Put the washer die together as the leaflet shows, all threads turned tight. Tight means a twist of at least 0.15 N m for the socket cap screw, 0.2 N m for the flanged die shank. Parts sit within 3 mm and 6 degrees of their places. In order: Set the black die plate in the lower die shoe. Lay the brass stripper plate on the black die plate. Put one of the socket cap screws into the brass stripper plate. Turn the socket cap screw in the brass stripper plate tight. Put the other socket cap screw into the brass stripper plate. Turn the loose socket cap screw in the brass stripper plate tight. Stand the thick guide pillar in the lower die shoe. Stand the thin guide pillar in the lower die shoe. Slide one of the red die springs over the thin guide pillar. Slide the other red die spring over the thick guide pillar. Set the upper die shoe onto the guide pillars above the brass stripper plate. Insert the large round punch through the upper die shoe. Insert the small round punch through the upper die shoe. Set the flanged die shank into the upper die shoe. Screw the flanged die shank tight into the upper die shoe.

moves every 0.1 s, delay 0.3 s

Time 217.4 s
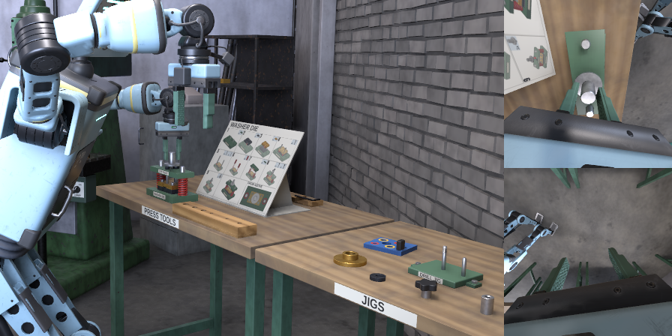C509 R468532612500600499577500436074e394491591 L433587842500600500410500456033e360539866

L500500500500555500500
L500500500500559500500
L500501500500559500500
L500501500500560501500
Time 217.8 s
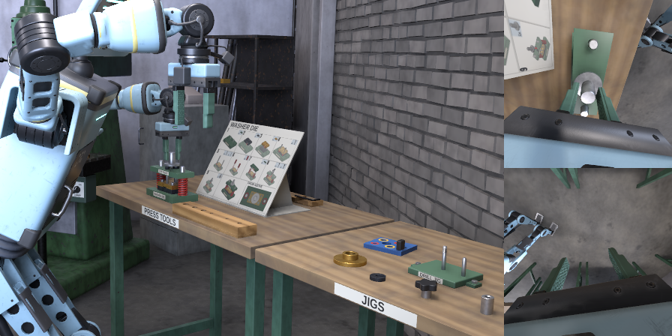C509 R468532612500600499577500436074e394491591 L433587842500600500408500460026e360539866

L500501500499560501500e501501501
L500501500499560501500
L500501500500559501500
L500501500500560501500
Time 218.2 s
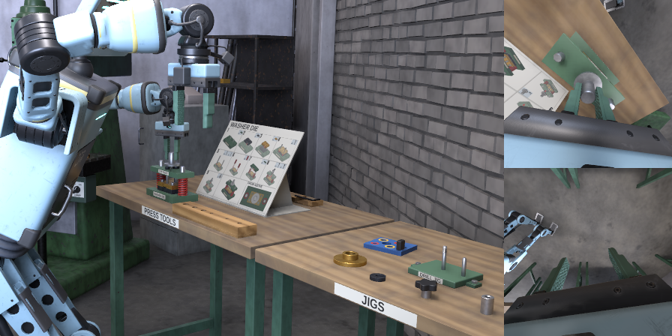C509 R468532612500600499577500436074e395491591 L433587841500600500411500546024e360538866

Re500500499 L500501500500559501500e501502500
L500501500500559501500
L500501500500560501500
L500501500500560501500
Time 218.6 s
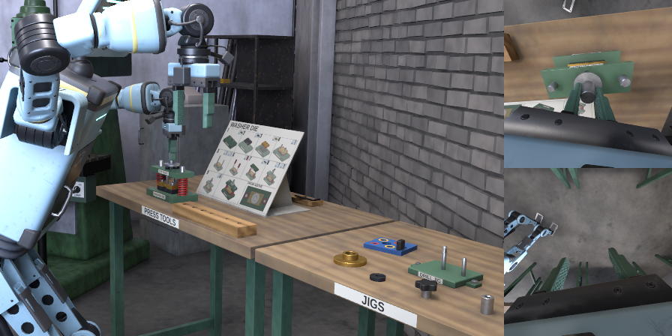C509 R468532612500600499577500436074e395491591 L433587842501600500479500598024e359538866

L501501500500560501500
L500501500500559501500e502501501
Re499497502 L500501500499560501500
L500501500499560501500
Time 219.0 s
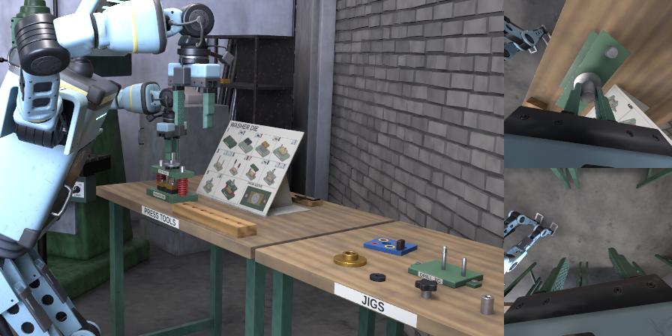C509 R468532612500600499577500436074e395491591 L433587842500600500563499578024e359539866

L500501499499559501500e501501501
L500501499499559501500
L500501499499560501500
L500501500499559501500
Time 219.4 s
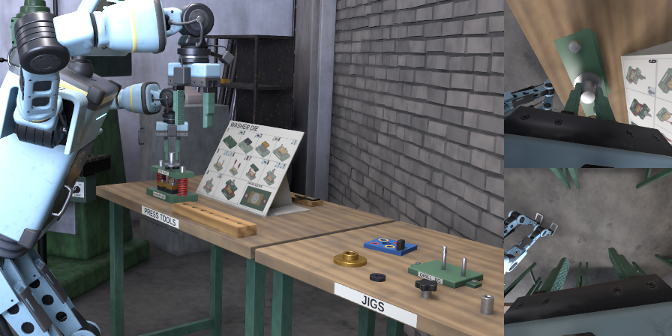C509 R468532612500600499577499436074e394491591 L433587842500600500600500500024e359539866

L500501500500559501500
Re500500499 L500501500500559501500e501503500
L500501500500559501500
L500501500500552501510
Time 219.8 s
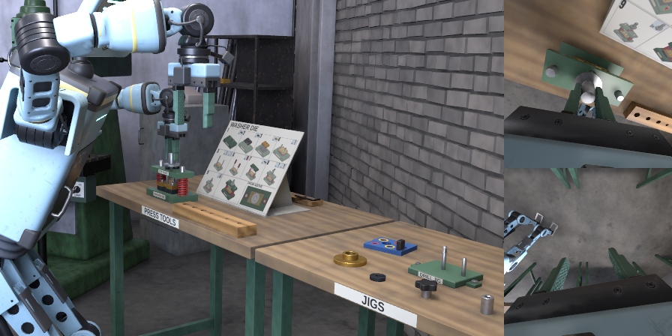C509 R468532612500600499577500436074e394491591 L433587842500600500563500422024e359539866

L500501500500510501509
L500500500500466500500
L500499500501445500500
L499500500501441500500
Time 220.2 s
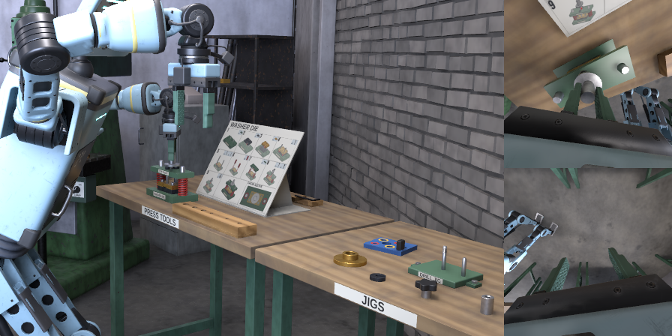C509 R468532612500600499577500436074e394491591 L433587842500600500493500400032e360539866

Re500499500 L500500500500441500500e500503500
L500500500500441499500
L501500500501441499500
L500501500500440500500
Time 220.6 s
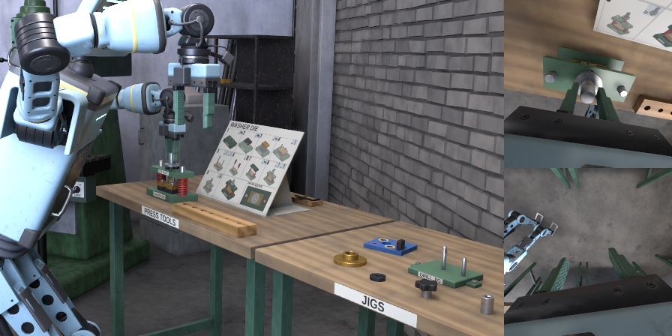C509 R468532612500600499577500436074e394491591 L433587841500600500567500425033e360538866

L500500500500441500500
L500500500500441500500
L500500500501441500500e500502501
L500500500501441500500
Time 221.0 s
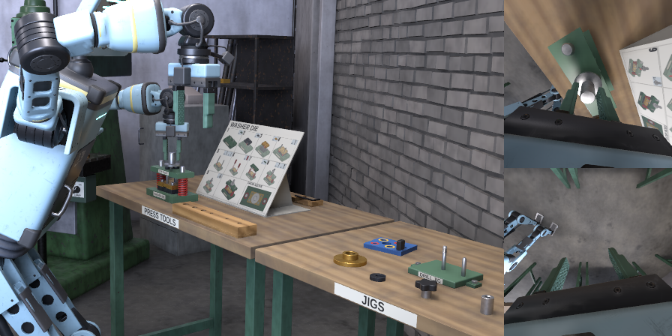C509 R468532612500600499577500436074e394491591 L433587842500600500600500505033e360539866

L500499500500441500500
L500499500500441499500
L500500500501440500500
Re500500499 L500501500501441500500e501502500
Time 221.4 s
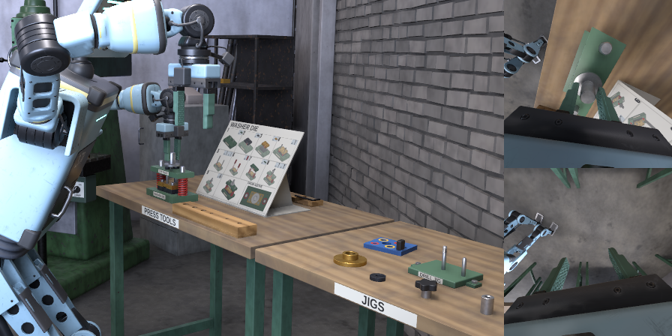C509 R468532612500600499577500436074e395492591 L433587841500600500559500580033e360539866

L500500500501441500500
L500500500500441499500
L499501500500441500500
L500500500500441500500
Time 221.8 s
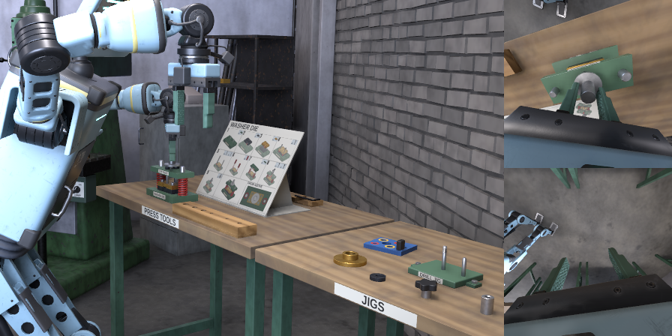C509 R468532612500600499577500436074e394491591 L433587842500600500475500597033e360539866

L501500500501441500500e501501501
L500500500501440500500
L500499500500441500500
L500499500500441500500
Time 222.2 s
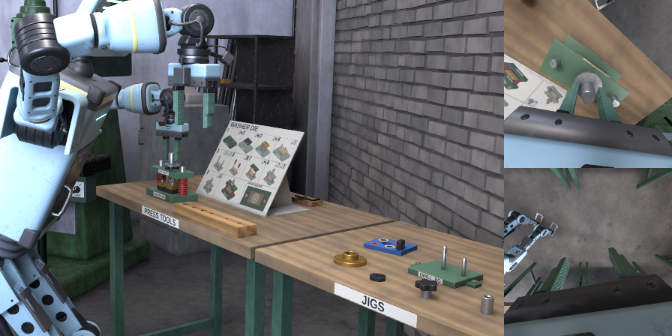C509 R468532612500600499577500436074e395491591 L433587842500600500409500541033e360538866

Re500500499 L500501500501441500500e500502500
Re499496501 L500500500501445500500
L500500500500465500500
L499501500500488500500
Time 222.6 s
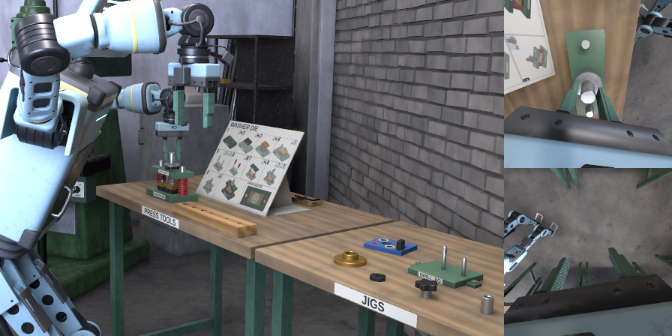C509 R468532612500600499577500436074e395492591 L433587842500600500410500456033e360538866

L500500500
hold
L500500500500504500486
L500500500500525500500
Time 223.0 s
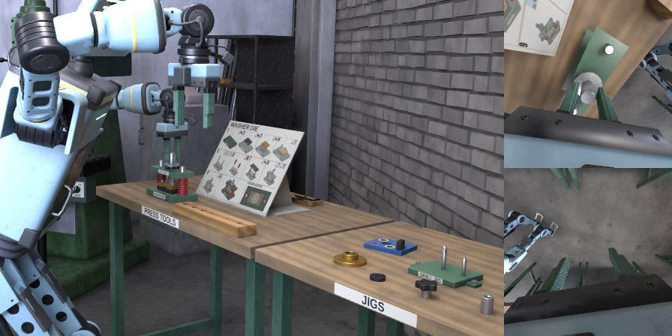C509 R468532612500600499577500436074e394491591 L433587842500600500437500423033e360539866

L500500500499547500500
L500500500499557500500
L500500500500559500500e501502501
L500500500500559501500
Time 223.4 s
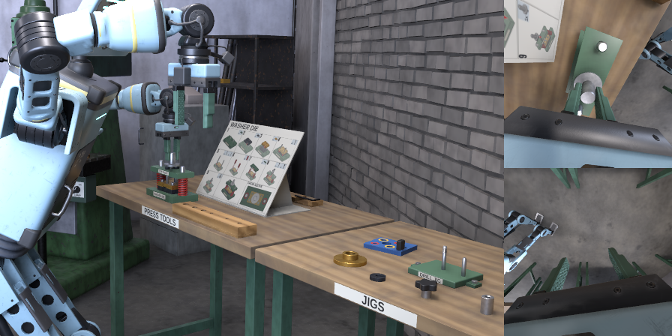C509 R468532612500600499577500436074e394491591 L433587842500600500419500441024e360539866

L500500500500559501500
L500500500500559501500
L500500500500560501500
Re500500499 L500500500500560501500e501503500
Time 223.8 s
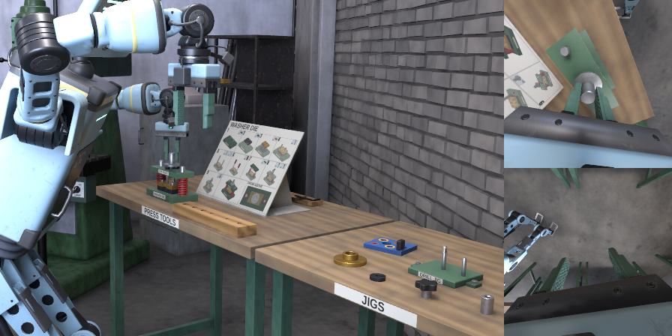C509 R468532612500600499577500436074e394491591 L433587842500600500403500524024e360539866

L500500500500559501500
L500500500500559501500
L500500500500560501500
L500500500500560501500
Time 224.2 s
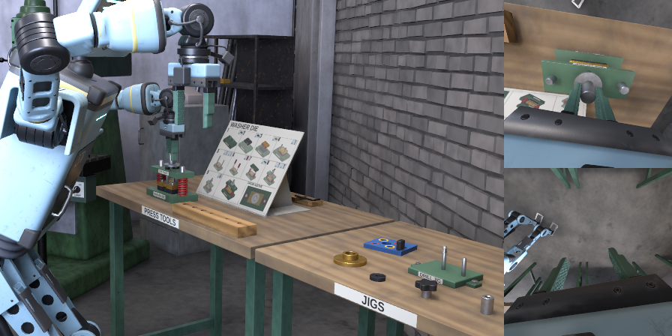C509 R468532612500600499577500436074e394491591 L433587842501600500458500591024e359539866

L500500500500559501500
L500500500500559501500e502501501
L500500500500559501500
L500500500499560501500
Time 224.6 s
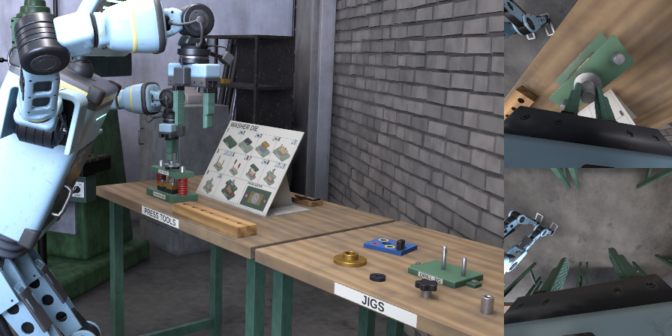C509 R468532612500600499577500436074e394491591 L433587842501600500545500589024e359539866

L500500500499559501500
Re500500499 L500500500500560501500e501502500
L500500500500559501500
L500500500499559501500
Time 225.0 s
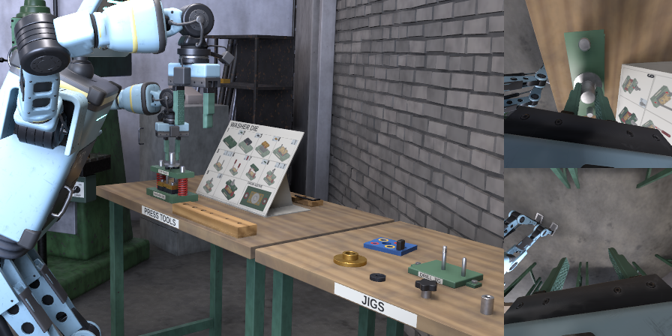C509 R468532612500600499577500436074e394491591 L433587842500600500598500522024e359539866

L500500500500559501500
L500500500500559501500
L500500500500560501500e502501501
L500500500500559501500
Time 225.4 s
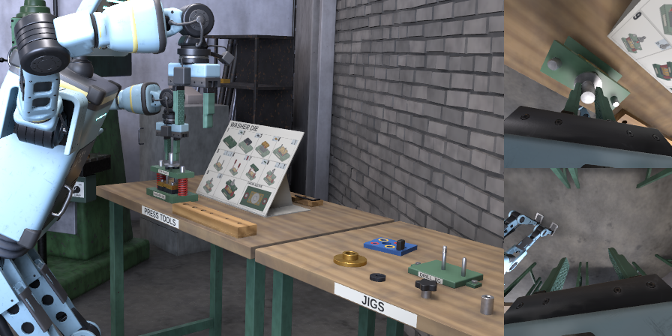C509 R468532612500600499577500436074e395491591 L433587842501600500579500438024e359539866

L500500500500551501510
L500500500500510501509
L500500500500466501500
Re500500499 L500500500500445500500e501503500
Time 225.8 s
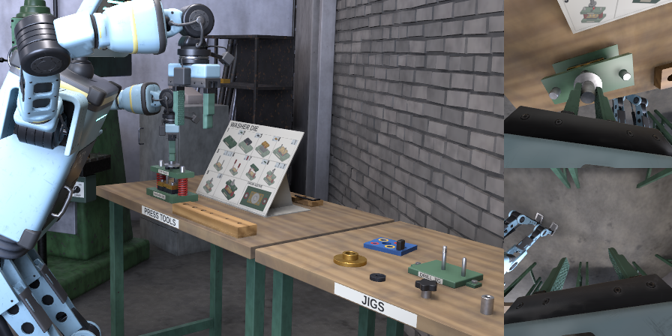C509 R468532612500600499577500436074e395492591 L433587842501600500503500400024e359539866

L500500500501441500500
L500500500501441500500
L499501500500441500500
L500500500500441500500
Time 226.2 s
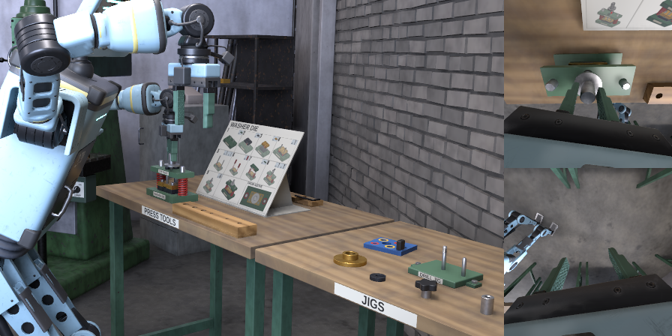C509 R468532612500600499577500436074e395492591 L433587842500600500548500412033e360539866

L500500500500441500500
L500500500501441500500e500502501
Re499497502 L500500500501440500500
L500500500500441499500
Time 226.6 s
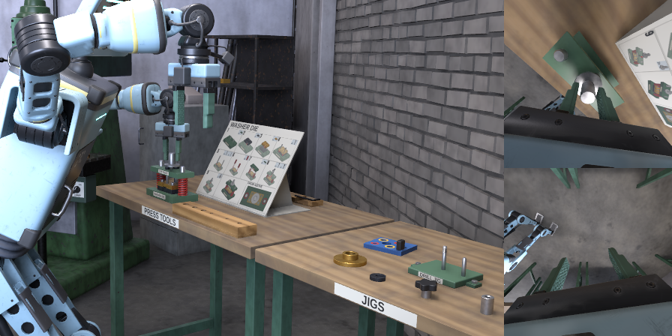C509 R468532612500600499577500436074e395491591 L433587842500600500598500482033e360539866

L500500500500442499500e499500501
L500500500501441500500
L500499500501441500500
L500500500500441500500
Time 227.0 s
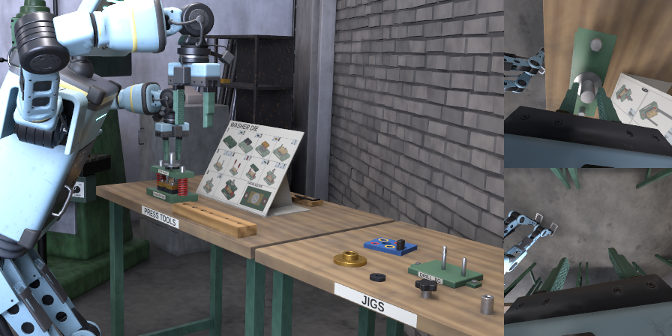C509 R468532612500600499577499436074e394491591 L433587842500600500576500565033e360538866

Re500500499 L500500500500442500500e500503500
L500500500501441500500
L501500500501441499500
L500501500501440500500
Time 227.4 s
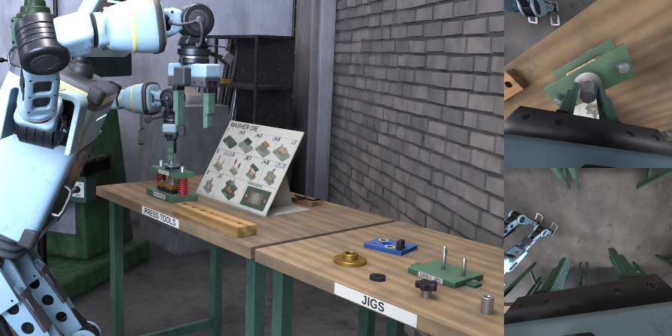C509 R468532611500600499577500436074e394491591 L433587842500600500498500600033e360538866

L500500500500441500500
L500500500500441500500
L499500500500449500486e500501501
L500500500500490500500
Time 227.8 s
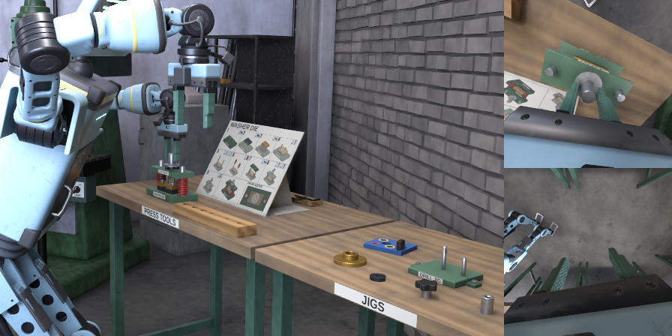C509 R468532612500600499577500436074e394491591 L433587842500600500422500562033e360539866

L500500500500534500500
L500500500500555500500
Re500500499 L500500500500558500500e500502500
L500500500500559500500
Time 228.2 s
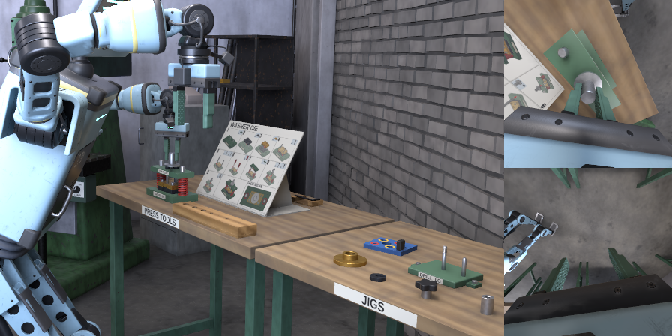C509 R468532612500600499577500436074e394491591 L433587842500600500404500528024e360539866

L500500500500560500500
L500500500500560501500
L500500500500560501500
L500500500500559501500e501501501
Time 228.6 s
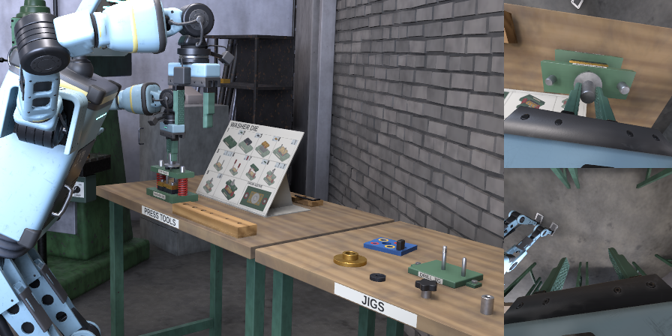C509 R468532612500600499577500436074e394491591 L433587842500600500459500591024e360539866

L500500500499559501500
L500500500499560501500
L500500500499559500500
Re500500499 L500500500499559500500e500503500
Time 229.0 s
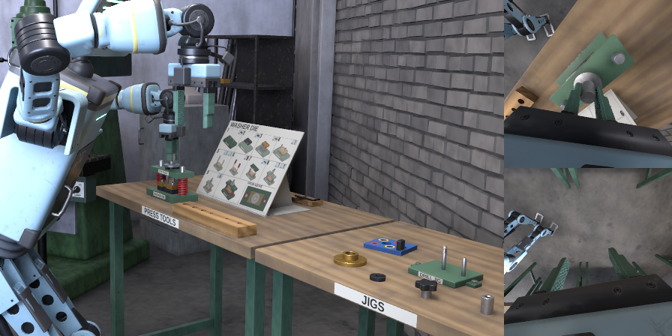C509 R468532612500600499577500436074e395491591 L433587842500600500546500589024e360539866

L500500500499559500500
L500500500499559501500
L500500500500560501500
L500500500500560501500
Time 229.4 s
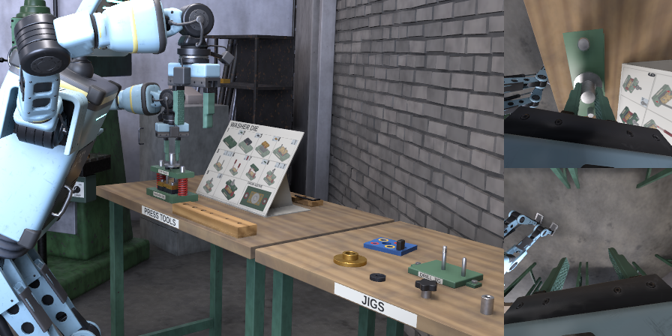C509 R468532612500600499577500436074e395491591 L433588842500600500598500521024e360539866

L500500500500556501500
L500500500500535501500
L500500500500513501500
L500500500
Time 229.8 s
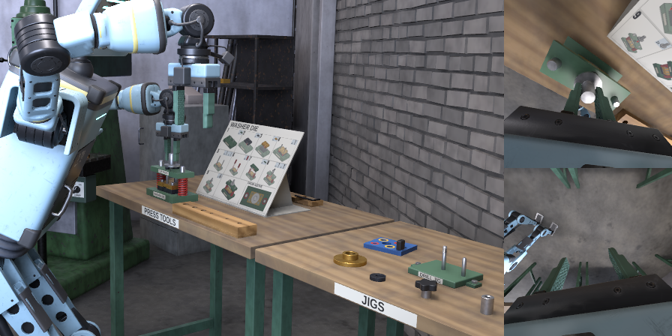C509 R468532612500600499577500436074e395491591 L433588842501600500578500438025e359539866

hold
L500500500500501501500
L500500500500508501500
L500500500500514501500e502503501
Re499497502 L500500500500510500500
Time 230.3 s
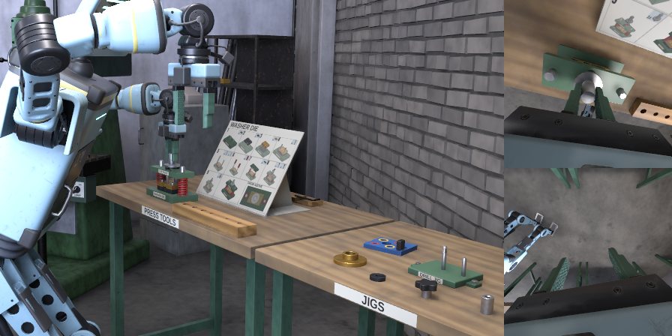C509 R468532612500600499577500436074e395491591 L433588842501600500564500423024e359538866

hold
L500500500501502500500
hold
hold
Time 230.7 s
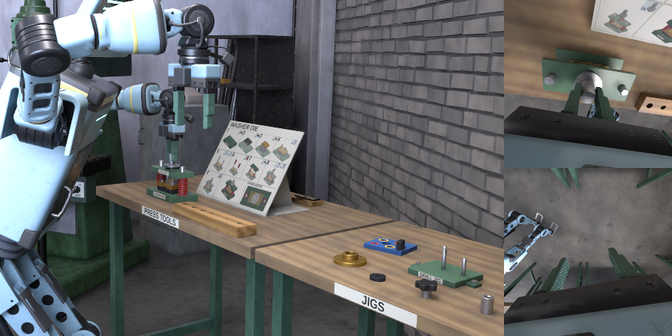C509 R468532611500600499577500436074e395491591 L433588842500600500554499416025e359539866

L500500500500500501510
hold
L500499500
hold
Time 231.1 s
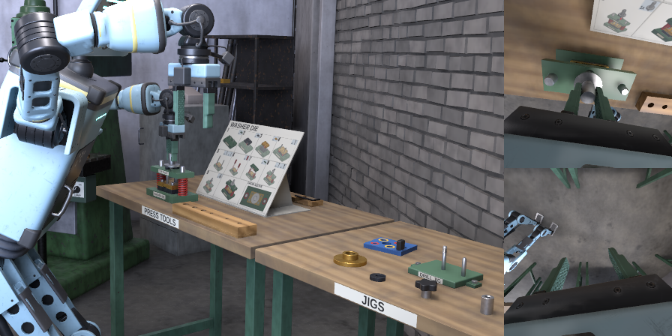C509 R468532612500600499577500436074e394491591 L433588842501600500553500415024e359539866

hold
hold
L500497500
L500485500
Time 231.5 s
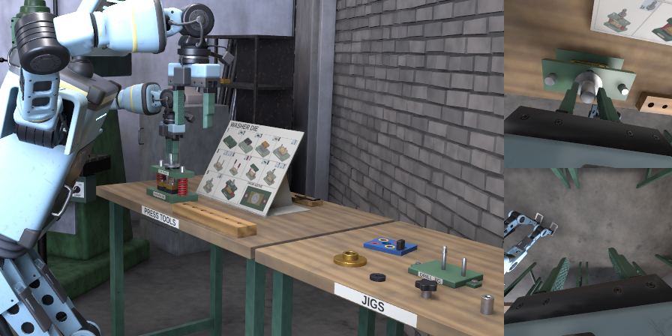C509 R468532612500600499577500436074e394491591 L433587842500600500553500415034e360539866

L497473500
L485466502500496500500e490503500
L471465504500492500500e479507498
L464468509500489500500
L465471516500487500500
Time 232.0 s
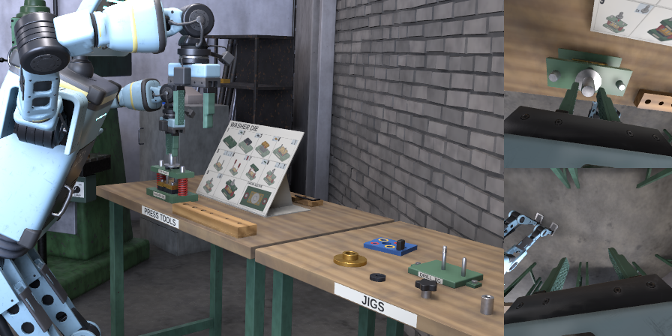C509 R468532612500600499577500436074e394491591 L432581842500600500553500415034e360538866

Re500499500 L481473529500486500500e482493496
L499473539500486500500e496484499
L508479536500489501500e505482501
L510485527500492501500e509488502
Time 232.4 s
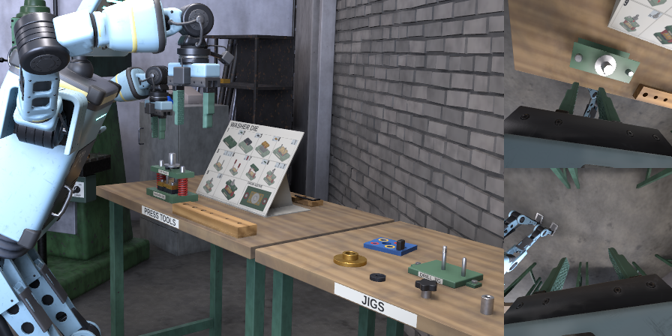C509 R468532612500600499577500436074e394491591 L419567846501600500565500424034e349541864

L506492515e505493501
Le501497500
hold
hold
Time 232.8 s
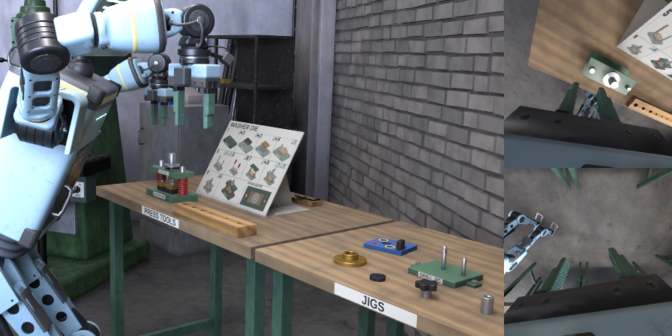C509 R468532612500600499577500436074e394491591 L420557860500600499577500436034e350535864

L500500500500499500500
hold
hold
hold
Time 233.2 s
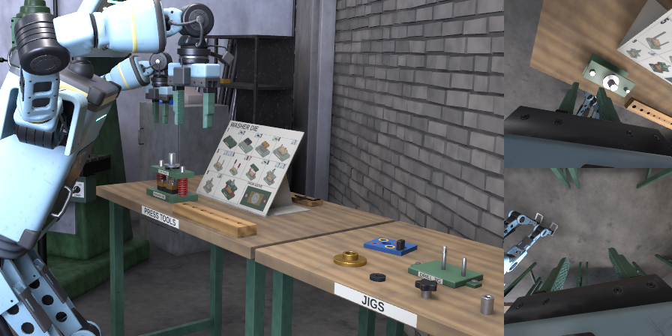C509 R468532612500600499577500436074e394491591 L420557861500600500577500437034e350534864

hold
hold
hold
hold
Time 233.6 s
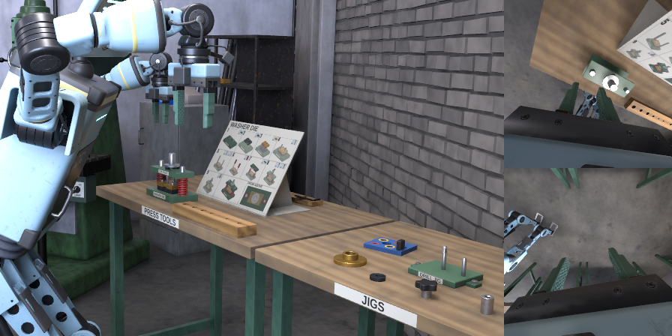C509 R468532612500600499577500436074e394491591 L420557861500600500578500437034e350534864

hold
hold
hold
hold
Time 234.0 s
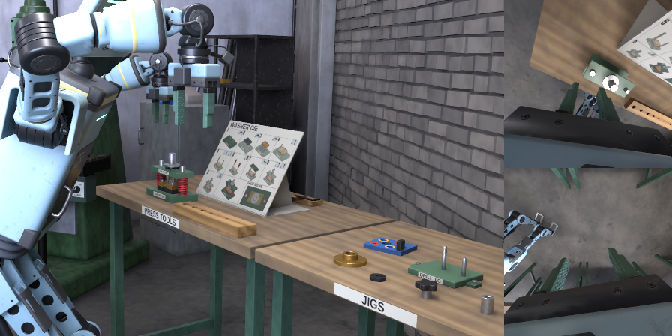C509 R468532612500600499577500436074e394491591 L420557861500600500578500437034e350534864

done
